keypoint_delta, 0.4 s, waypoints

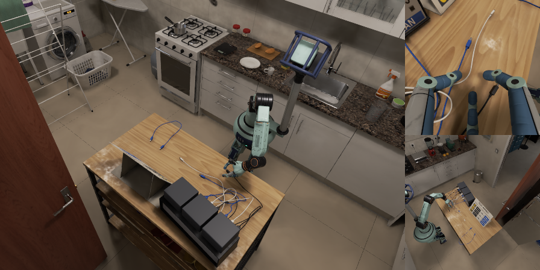R 246 1480 1093, -62 75 21, 55 24 80, 45, tips 0 -31 147, 27 15 146, -26 16 146. Base. Camera 1574, 4 72 69, 100 -6 0

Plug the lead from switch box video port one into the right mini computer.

R511528487538513596586489562t500499500i500500500m500500500 B500500500
